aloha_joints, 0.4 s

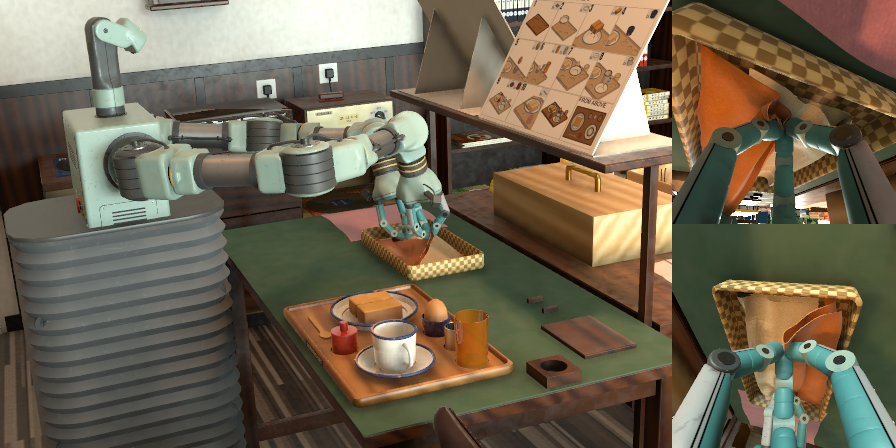R joints 96 50 -93 83 -114 88 39, 615 -318 92, 26 14 -95, -83 54 -15, 0, tips 0 -9 145, 7 5 145, -4 3 144. L joints 83 -11 -77 35 -121 87 69, 641 -138 27, 11 -34 -93, 63 75 -20, 0, tips 0 10 145, 5 -6 144, -6 -3 143. Torso joints 241. Base. Camera -201 -2000 702, 32 90 -30, 93 -36 -6
[1.446, -0.190, -1.349, 0.608, -2.117, 1.521, 1.213, 0.00, 0.000, 0.010, 0.145, 0.005, -0.006, 0.144, -0.006, -0.003, 0.143, 1.668, 0.867, -1.622, 1.442, -1.991, 1.543, 0.681, 0.00, 0.000, -0.009, 0.145, 0.007, 0.005, 0.145, -0.004, 0.003, 0.144, 0.241, 0.000, 0.000, 0.000]

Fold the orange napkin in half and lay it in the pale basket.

[1.472, -0.182, -1.378, 0.653, -2.130, 1.538, 1.167, 0.00, 0.000, 0.000, 0.140, -0.005, 0.002, 0.137, 0.004, 0.002, 0.137, 1.669, 0.866, -1.622, 1.442, -1.991, 1.544, 0.682, 0.00, 0.000, -0.005, 0.143, 0.002, 0.002, 0.142, -0.002, 0.001, 0.143, 0.241, 0.000, 0.000, 0.000]
